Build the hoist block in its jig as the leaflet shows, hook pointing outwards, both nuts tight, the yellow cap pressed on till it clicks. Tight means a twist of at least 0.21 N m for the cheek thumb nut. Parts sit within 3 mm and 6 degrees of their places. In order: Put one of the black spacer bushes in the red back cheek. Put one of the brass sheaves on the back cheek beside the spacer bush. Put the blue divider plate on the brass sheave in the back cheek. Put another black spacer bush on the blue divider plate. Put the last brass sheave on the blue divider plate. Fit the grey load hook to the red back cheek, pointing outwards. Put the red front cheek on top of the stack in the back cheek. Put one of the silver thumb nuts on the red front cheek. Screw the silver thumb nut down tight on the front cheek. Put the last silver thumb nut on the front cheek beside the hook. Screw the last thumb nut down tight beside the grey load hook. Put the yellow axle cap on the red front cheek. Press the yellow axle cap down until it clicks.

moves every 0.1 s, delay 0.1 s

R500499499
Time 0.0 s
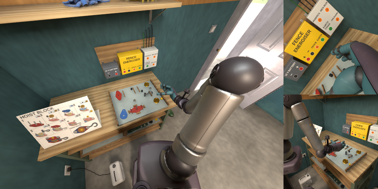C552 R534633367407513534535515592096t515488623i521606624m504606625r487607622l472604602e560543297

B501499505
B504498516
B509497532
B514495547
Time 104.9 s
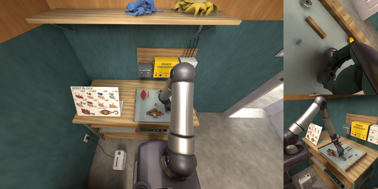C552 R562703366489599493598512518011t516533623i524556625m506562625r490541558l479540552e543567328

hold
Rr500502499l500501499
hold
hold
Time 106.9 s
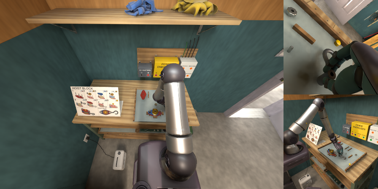C552 R562700365508600495600493505010t514534623i524554624m507563626r490543556l478542551e533569329

Ri500503500m499488495
Ri500504500
Ri500505500m499487494
Rt502517493i500500499m500483492
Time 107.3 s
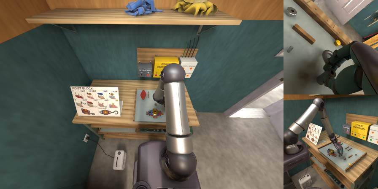C552 R562699365508600495600493505010t515538623i524560625m506566628r490543556l478542551e533569329

Rt501514494i499494498
Ri499493499m500486495
hold
hold
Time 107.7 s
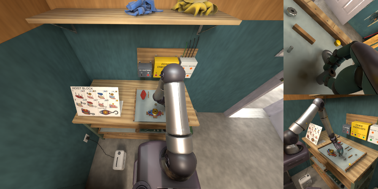C552 R562699365508600495600493505010t516538622i525559625m507567628r490543556l478542551e534569329

hold
R500497499
R500494499501500499500
R500490498501501498500
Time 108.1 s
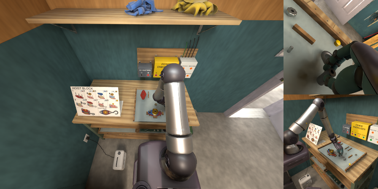C552 R562699365508600495600493505010t515538622i525559625m507567628r490543556l478542551e534569329

R500486498501501497500
R499483498500501496500
R498480499500501495500
R496478498500501494500e489491492
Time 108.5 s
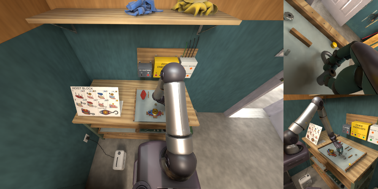C552 R562695365511599495599489504010t515538622i525559625m507567628r490543556l478542551e533567328

R494478498500501494500e487491491
R490479496500501493500
R486480496501502493500
R482484494501502492500
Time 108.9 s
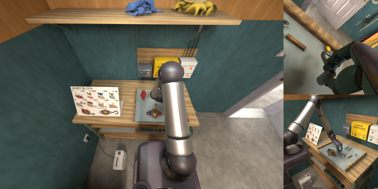C552 R560688365517598495598483503010t515538622i525559625m507567628r490543556l478542551e529563325

R479487493501502492500
R477492493500501492500
R475496493500501493500
R475499493500501494500
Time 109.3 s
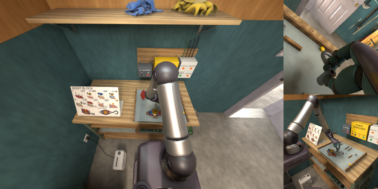C552 R554684363526597496597474501010t515539622i525559625m507567628r490543556l478542551e523563323

R476501492500502494500
R479501493500501495500
R483501494501501496500
R488502495500501497500
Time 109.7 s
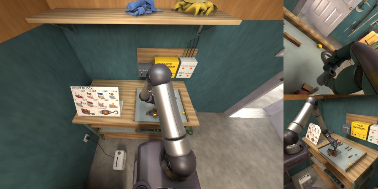C552 R546685361532595495595468499010t515539622i525559625m507567628r490543556l478542551e518565323

R492502496
R496501497500500498500
hold
R500499499
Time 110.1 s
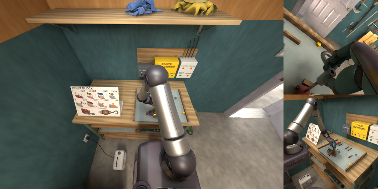C552 R543685360534594495594466499010t515539622i525559625m507567628r490543556l478542551e515567324

R501499499500500500500
hold
hold
R500499500501501498500
R500500500502502496500
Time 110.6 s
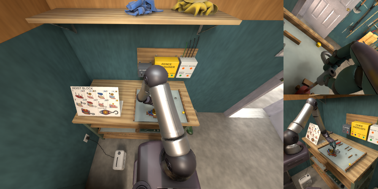C552 R543686360534594495594466499010t515539622i525559625m507567628r490543556l478542551e515567324

R500502500
R501503499501501497500
hold
hold
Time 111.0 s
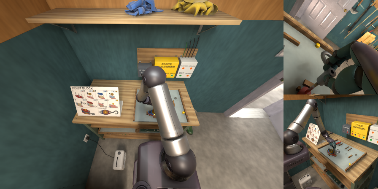C552 R543686360537593496593463497010t515538622i525559625m507567628r490543556l478542551e513569325

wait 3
R501500499
R501501499
R501502499
R501502499
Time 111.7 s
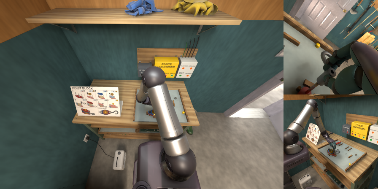C552 R543687360537593496593462497010t515538622i525559625m507567628r490543556l478542551e513570325

R501503499
R500503499
R500503499
R500504499
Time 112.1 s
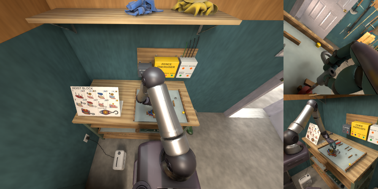C552 R543688360537593496593462497010t515539622i525559625m507567628r490543556l478542551e512571326

R501504499
R501505499
R501506499
R501507499
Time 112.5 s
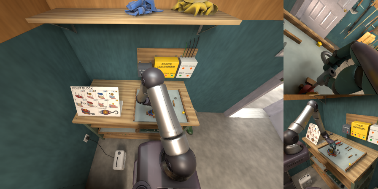C552 R543690360537593496593462497010t515538622i525559625m507567628r490543556l478542551e512572326

R501507499
R501506499
R501506499
hold
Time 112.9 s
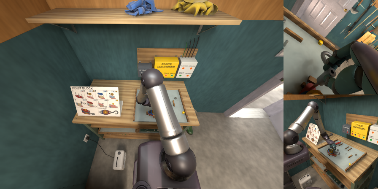C552 R543692360537593496593462497010t515538622i525559625m507567628r490543556l478542551e512574328

hold
hold
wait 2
R501501499
R501504499
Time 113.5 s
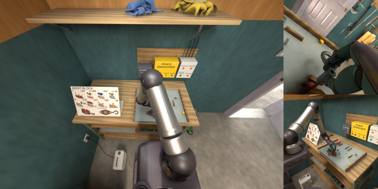C552 R543694360537593496593462497010t515538622i525559625m507567628r490543556l478542551e511575328

R501506499
R501506499
R501506499e495506502
R501506499
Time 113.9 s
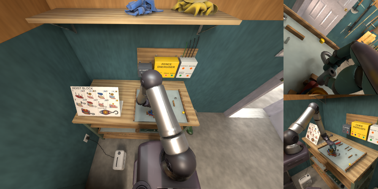C552 R543695360537593496593462497010t515538622i525559625m507567628r490543556l478542551e511577329

R501506499
R500506499
R501505499
R501504499
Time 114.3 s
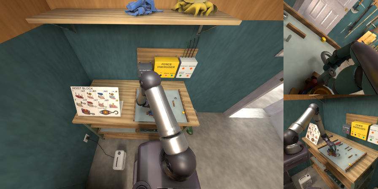C552 R543698360537593496593462497010t515539622i525559625m507567628r490543556l478542551e510579330

R501503499
R501503499
R501503499
hold
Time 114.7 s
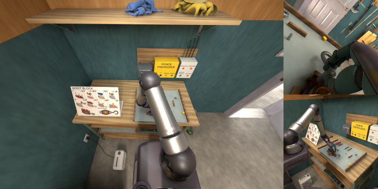C552 R543699360537593496593462497010t515539622i525559625m507567628r490543556l478542551e510580330

hold
hold
hold
Rt499500500i500505500m501507500
Rt499500500m501506500
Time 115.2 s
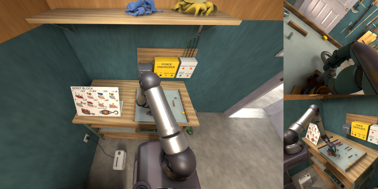C552 R543700360537593496593462497010t515539622i525559625m507567628r490543556l478542551e510581330

Rt501500500i499505500m501505499
Rt500501500i500505500m501506500
R501500498t500501500i501505500m500505500
Rm500503501
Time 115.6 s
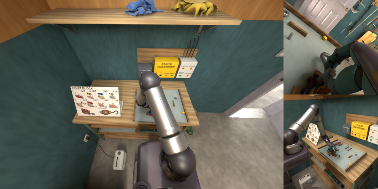C552 R543700360538593496593462497017t515538623i524565625m508574628r490543556l478542551e510581330

Ri501501500
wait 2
R501500499
R500499499
R500497500
R499496500
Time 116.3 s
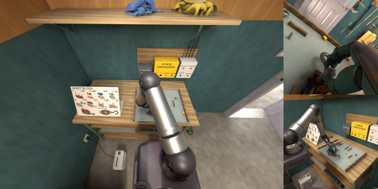C552 R543700360538593496593462497019t516538623i526568625m508577629r490543556l478542551e510581330

R499494500
R499493500
R500492499i498500500m498500499
R500493499i497500500m497502498
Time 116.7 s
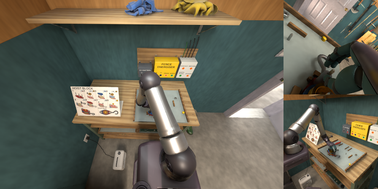C552 R543699360538593496593462497019t515538623i526568625m508577629r490543556l478542551e510580330

R501495499m497503498
Ri498500500m498502498
R501498499
Ri499500500
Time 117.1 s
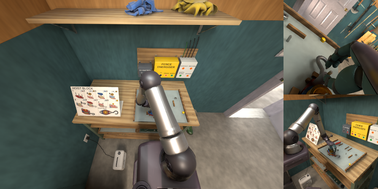C552 R542697361538593496593462497020t515538623i523568625m505579626r490543556l478542551e510578329

hold
hold
R501487499t500475502i502512500m502501500r500497510l501497509
R500475500500498501500t500463502i502524500m502513500
R495470507500486503500t500465501i502524500m502515500
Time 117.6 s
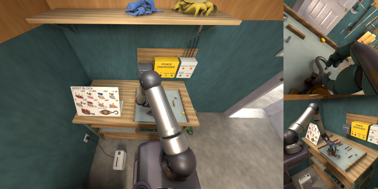C552 R542695360538593496593462497036t515527624i523575625m505580626r490541561l479540555e510578329

R490474515500471506500r500500502l500500502
R485483523499458508500r500500501e499468475
R482491528498450509500i500501500
R480496530496446509500
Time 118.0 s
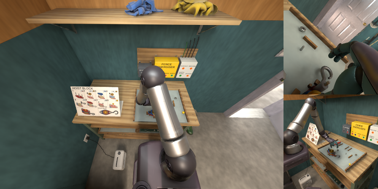C552 R539687366531595507591468526080t515500624i524594625m506594626r490540566l479539559e512567323

R479499531495445509500
R479500531494445508500
R480501530493446507500
R480502530491446506500
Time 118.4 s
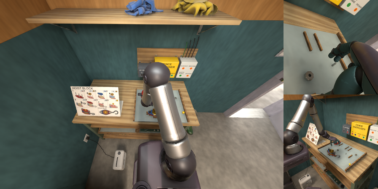C552 R531687378515598516561478576080t515499624i524594625m506594626r490540566l479539559e514560318

R480503530490446505500
R480504532490445503500
R480503533490445502500
R480503534490445500500
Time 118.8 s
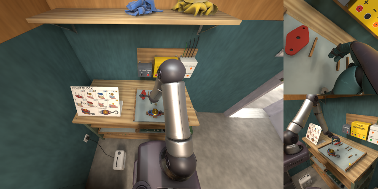C552 R523689388502600509507491599080t515499624i524594625m506594626r490540566l479539559e528558320

R481503535491444498500
R481503537491444497500
R482503538492445496500e570561524
R482504539493445495500
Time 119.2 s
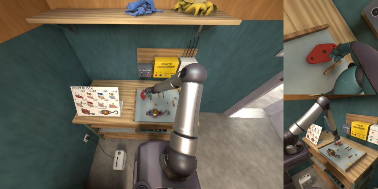C552 R515691398503600498447504585080t515499624i524594625m506594626r490540566l479539559e554567327

R480506537494445494500
R479510535495445493500
R478514532496447492500
R482520525497456493500
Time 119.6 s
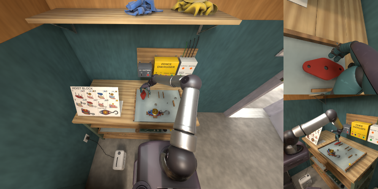C552 R508693410513599496409514538080t515499624i524594625m506594626r490540566l479539559e563589336

R487524517498468495500
R494520509499481497500
hold
hold
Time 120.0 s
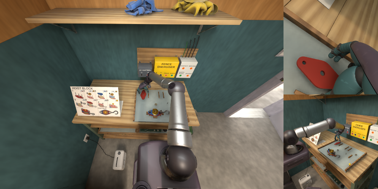C552 R504700416520598499402520504080t515499624i524594625m506594626r490540566l479539559e552608343

R500500499
hold
hold
hold
